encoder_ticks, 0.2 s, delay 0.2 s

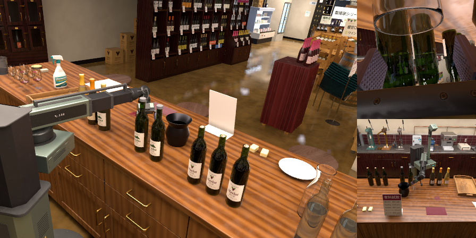R joints 36 110 110 -41 -106 -73, 440 -429 133, -60 -34 -72, 50 -87 -1, 94. Torso joints 655. Base. Camera -963 -772 852, 90 10 -43, 16 -98 9
2460,110,110,1579,837,1222,94,655,0,0,2048

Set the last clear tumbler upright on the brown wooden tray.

2460,110,110,1580,838,1223,94,631,0,0,2048
